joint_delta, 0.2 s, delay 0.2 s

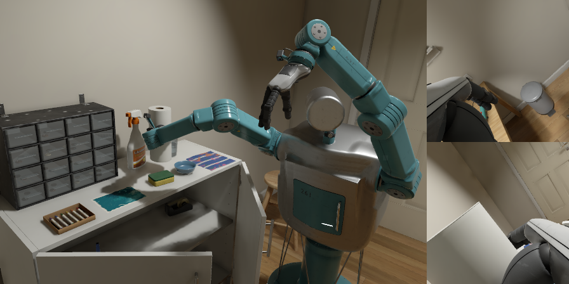R joints 143 4 128 82 -38 80 19, 375 -653 554, -33 -92 -21, -94 33 0, 92, tips 15 -10 124, 20 99 126, 4 94 127. L joints 160 -5 -78 38 90 -107 45, 554 0 770, 0 0 -100, -100 0 0, 96, tips 15 12 123, 21 -106 124, 4 -106 125. Torso joints 99. Camera 1243 383 975, -72 -61 -34, -66 75 5

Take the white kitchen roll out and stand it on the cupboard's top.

R445519523497505454547485t501518503i499491502m501493500 L500501500501500500501500
